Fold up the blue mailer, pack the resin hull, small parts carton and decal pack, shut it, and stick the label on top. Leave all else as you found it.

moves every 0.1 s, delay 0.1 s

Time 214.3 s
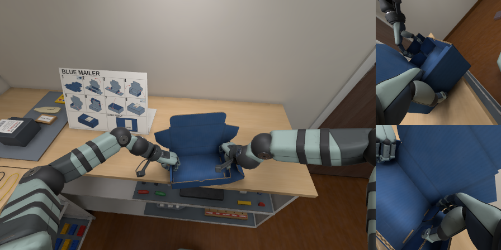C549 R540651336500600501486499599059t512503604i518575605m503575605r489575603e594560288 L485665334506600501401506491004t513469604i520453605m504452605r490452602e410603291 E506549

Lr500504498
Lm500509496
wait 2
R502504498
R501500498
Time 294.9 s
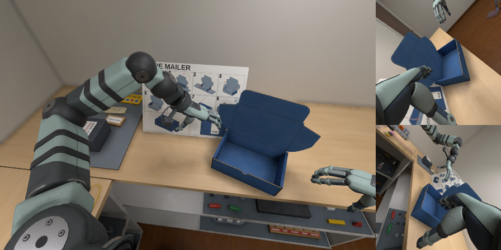C547 R593605288481597518430474566081t512490603i518589604m503589606r489590602e619545197 L511604341500600500401500489081t512531589i518390590m503390591r489389588e426570323 E528547

hold
hold
hold
L476499505500490500500t500499501i500502502m500502502r500502502e477494489
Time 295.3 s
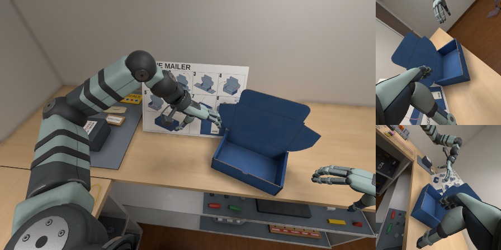C547 R593604288481597518430474566081t512490603i518589604m503589606r489590602e619545197 L511603341500600500401500489081t512531589i518390590m503390591r489389588e427570323 E528547

L454497510500480500500t500495504i500506504m500505504r500506505e457487476
L443496511500476500500t500492507i500509507m500508507r500509507e454488470
L443496511500476500500t500490508i500511508m500510508r500511508e460491469
L446497513500477500500t500492506i500510507m500511507r500506504
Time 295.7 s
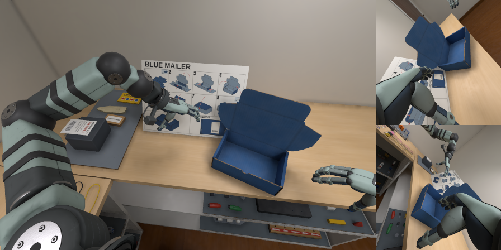C547 R593603288481597518430474566081t512490603i518589604m503589606r489590602e619545197 L493602345500600500407500462081t512526594i518397595m503396596r489396593e413566315 E528547

L447497515500478500500t500494503i500505503m500506503r500506504
L447498517500479500500t500495502i500504502m500504502r500504503
L447499519500479500500t500499500
L449500521500481501500t501494502i500509504m500506502r500502501
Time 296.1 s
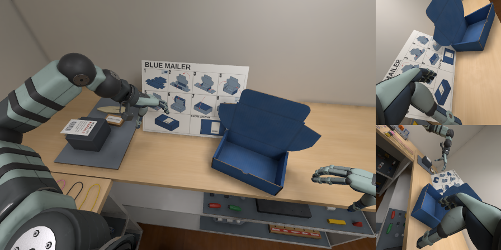C547 R593604288481597518430474566081t512490603i518589604m503589606r489590602e619545197 L470601353501600500424501435081t512517599i518404600m503404602r489403599e400566302 E528547

L450500523500483501500t500503499i500500501m500501501
L451500525500484500500t500500501i500499500
L452501527500484500500t500494502i500502500m500501500
L454502529500485501500t500499500i500499499m500499499
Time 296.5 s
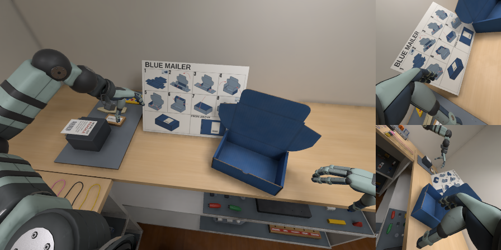C547 R593604288481597518430474566081t512490603i518589604m503589606r489590602e619545197 L449601363501600500443500418081t512517600i518406602m503406603r489404599e395568296 E528547

L458504530501486501500
L463506533501487501500
L468509535500488501500m500499500
L474511539500489500500
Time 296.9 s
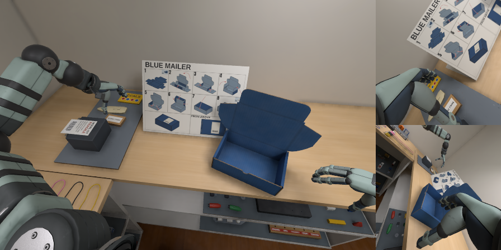C547 R593604288481597518430474566081t512490603i518589604m503589606r489590602e619545197 L432604377500600500461500408081t512516600i518406601m503405602r489404599e396568297 E528547

L479512542501490500500
L483513543501490501500
L486514543501491501500e531499531
L489513537501493501500
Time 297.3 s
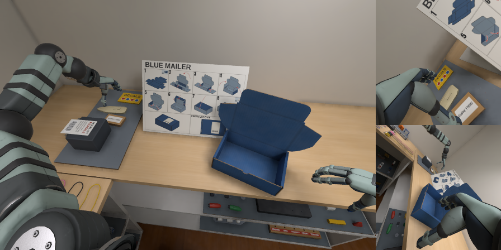C547 R593604288481597518430474566081t512490603i518589604m503589606r489590602e619545197 L423609395501600499475499403081t513516600i518406601m503405602r489404599e404566306 E528547

L492512529501494500500
L493508526501495500500
L494505519501496501500
L497500509e522495512
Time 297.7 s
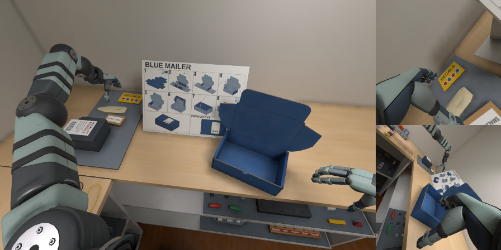C547 R593604288481597518430474566081t512490603i518589604m503589606r489590602e620545197 L419614408501600499483499401081t513516600i518406601m503405602r489404599e419565318 E528547

hold
hold
hold
L501500499 B503501499
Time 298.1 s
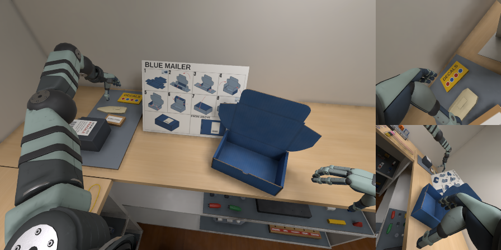C547 R593604288481597518430474566081t512490603i518589604m503589606r489590602e619545197 L418614410500600500484500401081t513516600i518406601m503405602r489404599e424563321 E528547

B513506496
B525512492
B535516490
B538518489
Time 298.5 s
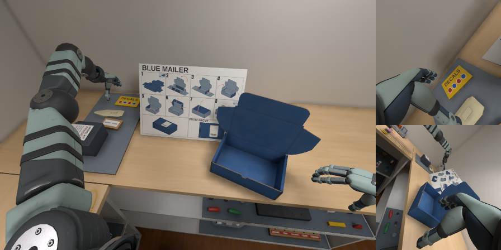C547 R593604289481596518430474566081t512490603i518589604m503589606r489590602e619545198 L419614411500600500484500401081t513516600i518406601m503405602r489404599e424564321 E528547

B533515491
B522510494
hold
hold
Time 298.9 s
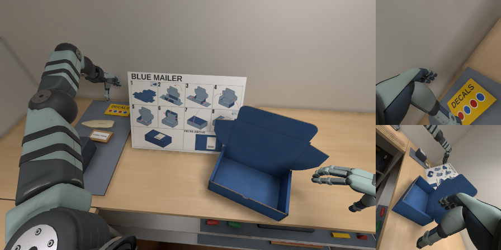C548 R593604287481597517430475566081t512490603i518589604m503589606r489590602e619544193 L418615409500600499484499401081t513516600i518406601m503405602r489404599e424563318 E528547

hold
hold
hold
hold
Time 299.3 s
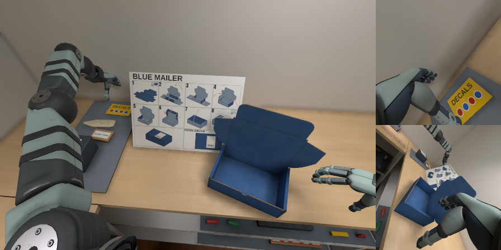C547 R593604289481597518430474566081t512490603i518589604m503589606r489590602e619545197 L418614410500600500484500401081t513516600i518406601m503405602r489404599e424563322 E528547

hold
hold
hold
hold
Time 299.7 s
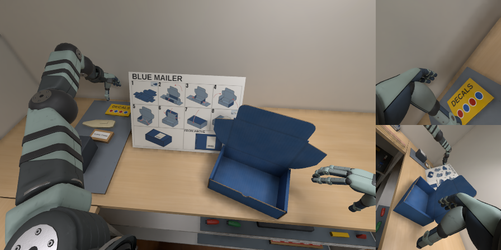C547 R593604288481597518430474566081t512490603i518589604m503589606r489590602e619545197 L418614410500600500484500401081t513516600i518406601m503405602r489404599e424563321 E528547

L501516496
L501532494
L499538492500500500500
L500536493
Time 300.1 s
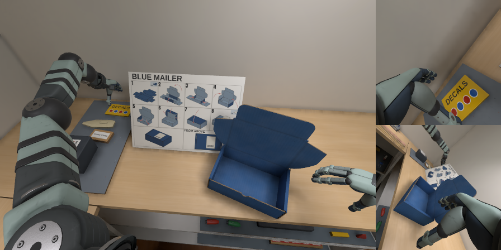C547 R593604288481597518430474566081t512490603i518589604m503589606r489590602e619545197 L419623408500600500484500401081t513516600i518406601m503405602r489404599e419568319 E528547

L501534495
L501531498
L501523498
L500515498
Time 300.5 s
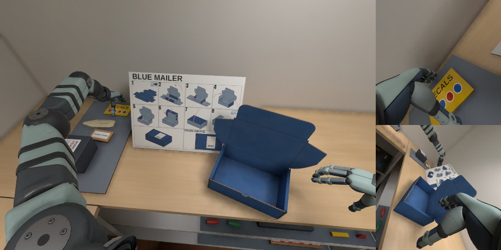C547 R593604288481597518430474566081t512490603i518589604m503589606r489590602e619545197 L419638407500600499484499401081t513516600i518406601m503405602r489404599e416574317 E528547

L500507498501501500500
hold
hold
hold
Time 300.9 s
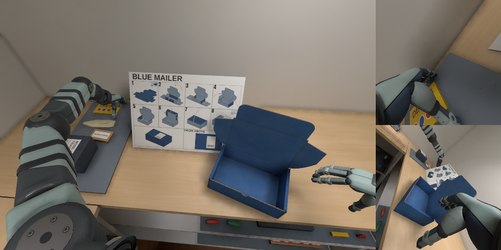C547 R593604288481597518430474566081t512490603i518589604m503589606r489590602e619545197 L419640408500600501483501401081t513516600i518406601m503404602r489404599e415576317 E528547

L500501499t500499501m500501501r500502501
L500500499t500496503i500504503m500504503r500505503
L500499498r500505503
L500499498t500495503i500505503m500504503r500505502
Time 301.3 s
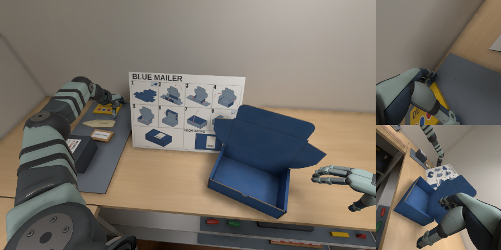C547 R593604288481597518430474566081t512490603i518589604m503589606r489590602e619545197 L419640408500600501483501401081t512515601i518406602m503406603r489407601e415576317 E528547

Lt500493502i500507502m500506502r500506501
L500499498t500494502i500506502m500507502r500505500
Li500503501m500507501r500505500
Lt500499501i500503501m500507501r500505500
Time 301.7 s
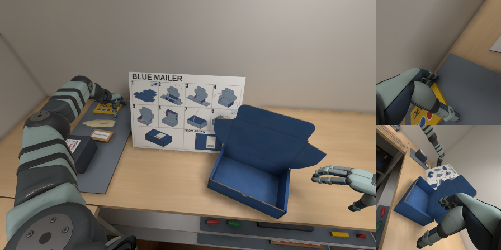C547 R593604288481597518430474566081t512490603i518589604m503589606r489590602e619545197 L419639408500600501483501401081t513508604i518414605m503408605r489414602e415576317 E528547

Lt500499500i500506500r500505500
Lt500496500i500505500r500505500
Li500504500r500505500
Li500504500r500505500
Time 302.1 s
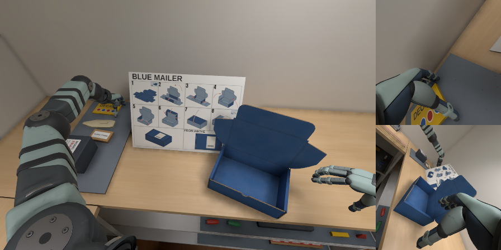C547 R593604288481597518430474566081t512490603i518589604m503589606r489590602e619545197 L419639408500600501483501401079t513506604i517419605m503410605r489420602e416576317 E528547

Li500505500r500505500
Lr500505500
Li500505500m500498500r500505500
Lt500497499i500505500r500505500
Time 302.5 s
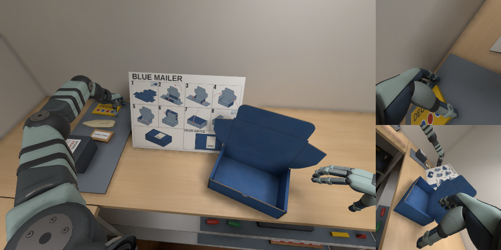C547 R593604288481597518430474566081t512490603i518589604m503589606r489590602e619545197 L419639408500600501483501401074t513504605i517423605m503411605r490426602e416576317 E528547

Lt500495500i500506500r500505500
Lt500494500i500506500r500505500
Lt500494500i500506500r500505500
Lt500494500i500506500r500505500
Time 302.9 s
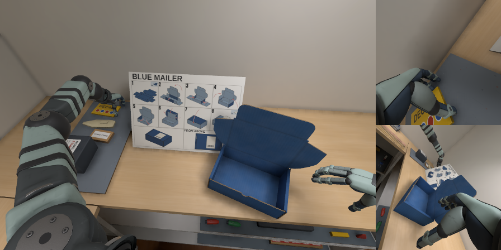C547 R593604288481597518430474566081t512490603i518589604m503589606r489590602e619545197 L419639408500600501483501401070t513499604i517425605m503409605r490432602e416576317 E528547

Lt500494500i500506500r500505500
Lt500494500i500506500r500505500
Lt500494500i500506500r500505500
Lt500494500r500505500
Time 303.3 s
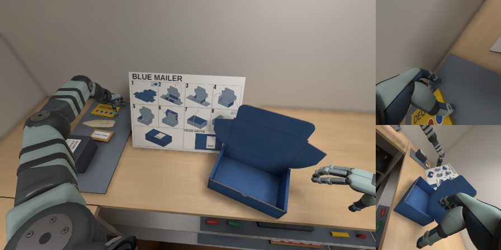C547 R593604288481597518430474566081t512490603i518589604m503589606r489590602e619545197 L419639408500600501483501401064t512495604i517429605m503409605r490437602e416576317 E528547

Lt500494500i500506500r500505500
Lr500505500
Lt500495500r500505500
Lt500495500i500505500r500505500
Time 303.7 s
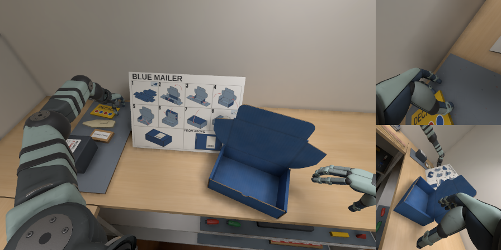C547 R593604288481597518430474566081t512490603i518589604m503589606r489590602e619545197 L419639408500600501483501401059t512491604i517431605m503409605r490443602e416576317 E528547

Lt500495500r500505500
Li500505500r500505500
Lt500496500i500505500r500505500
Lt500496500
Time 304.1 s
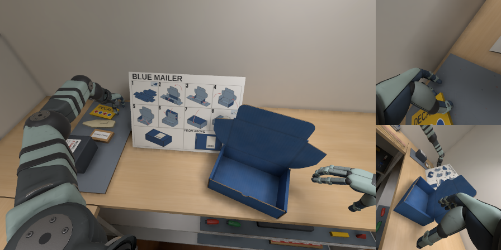C547 R593604288481597518430474566081t512490603i518589604m503589606r489590602e619545197 L419639408500600501483501401055t512489604i517433605m503409605r490449602e416576317 E528547

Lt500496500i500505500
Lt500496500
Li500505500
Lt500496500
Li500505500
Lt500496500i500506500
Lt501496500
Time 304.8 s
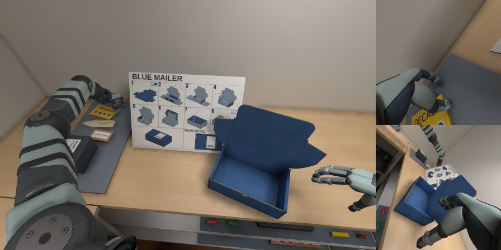C547 R593604288481597518430474566081t512490603i518589604m503589606r489590602e619545197 L419639408500600501483501401051t512486605i517435606m503409605r490452602e416576317 E528547

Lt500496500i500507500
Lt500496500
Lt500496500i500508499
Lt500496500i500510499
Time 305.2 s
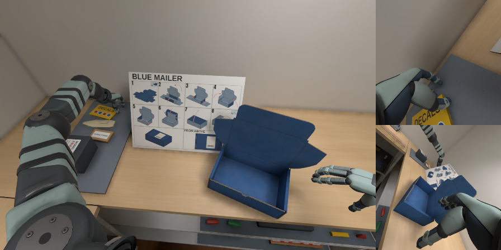C547 R593604288481597518430474566081t512490603i518589604m503589606r489590602e619545197 L419639408500600501483501401046t512481605i517436606m503409605r490452602e416576317 E528547

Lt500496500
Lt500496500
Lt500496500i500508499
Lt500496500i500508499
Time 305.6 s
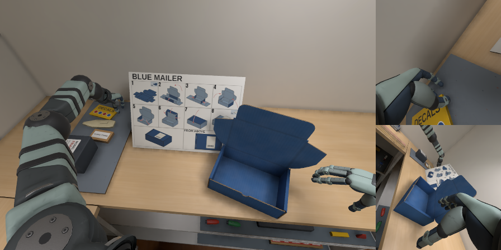C547 R593604288481597518430474566081t512490603i518589604m503589606r489590602e619545197 L419639408500600501483501401040t512478605i517442606m503409605r490452602e416576317 E528547

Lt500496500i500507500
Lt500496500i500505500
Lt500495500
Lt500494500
